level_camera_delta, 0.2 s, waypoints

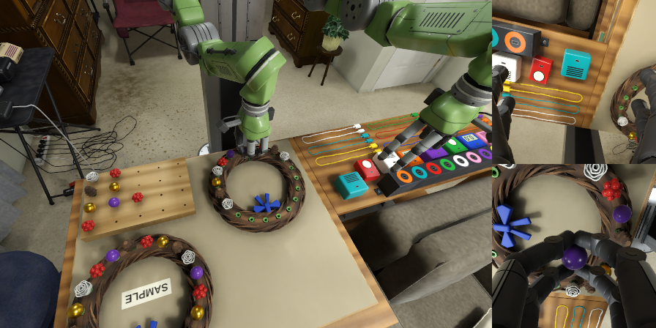R 38 474 388, -1 100 0, -45 0 89, 0, tips 19 -5 147, 18 7 147, -18 6 146, -18 -7 146. L 406 370 325, 0 100 0, -88 1 -48, 126, tips 18 74 147, 18 -74 147, -18 -74 147, -18 74 147. Base. Camera 627, 5 81 59, 100 -6 0

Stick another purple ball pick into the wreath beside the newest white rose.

R557500509500500499500t500504498i500493497m500494498r500506498 L500500500 B500500500
